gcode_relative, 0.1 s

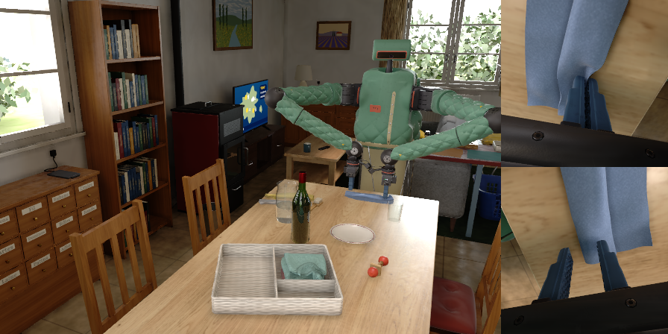R 504 -83 38, 3 0 -100, 100 4 3, 30. L 511 97 18, 2 0 -100, -100 -4 -2, 3. Base. Camera 2655 321 811, -87 -40 -30, -42 91 0

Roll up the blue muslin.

T2 G91 G1 X0.0 Y-0.4 Z0.6 A0.0 B0.0 C0.0 S4.0
